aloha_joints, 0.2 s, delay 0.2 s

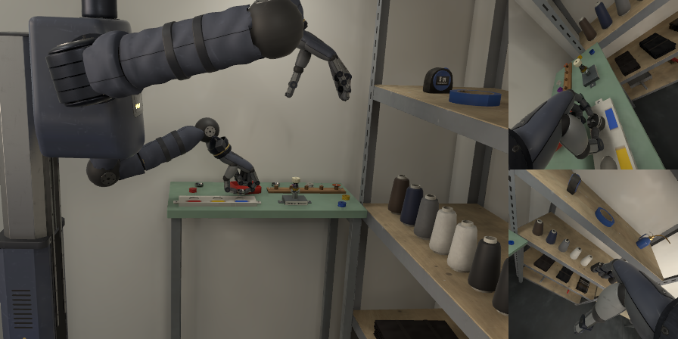R joints 105 17 -80 103 -110 97 -97, 509 14 379, 0 0 -100, 100 0 0, 96, tips 15 -12 123, 21 106 124, 4 106 125, -13 107 122, -28 104 102. L joints -18 13 30 124 25 -76 -5, 369 411 24, 0 -1 -100, -98 -22 0, 13, tips 17 -26 107, 17 -65 108, 6 -44 69, -10 -40 61, -22 -40 56. Torso joints 787. Base. Camera 300 -1188 511, 6 97 -25, 100 -6 4
[-0.318, 0.219, 0.528, 2.167, 0.433, -1.320, -0.083, 0.14, 0.017, -0.026, 0.107, 0.017, -0.065, 0.108, 0.006, -0.044, 0.069, -0.010, -0.040, 0.061, -0.022, -0.040, 0.056, 1.834, 0.303, -1.400, 1.806, -1.916, 1.701, -1.693, 1.00, 0.015, -0.012, 0.123, 0.021, 0.106, 0.124, 0.004, 0.106, 0.125, -0.013, 0.107, 0.122, -0.028, 0.104, 0.102, 0.787, 0.000, 0.000, 0.000]

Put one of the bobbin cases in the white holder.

[-0.356, 0.251, 0.492, 2.135, 0.437, -1.249, -0.046, 0.11, 0.017, -0.027, 0.106, 0.018, -0.062, 0.107, 0.006, -0.044, 0.069, -0.010, -0.040, 0.061, -0.021, -0.040, 0.057, 1.834, 0.303, -1.400, 1.805, -1.916, 1.701, -1.694, 1.00, 0.015, -0.012, 0.123, 0.021, 0.106, 0.124, 0.004, 0.106, 0.125, -0.013, 0.107, 0.122, -0.028, 0.104, 0.102, 0.787, 0.000, 0.000, 0.000]
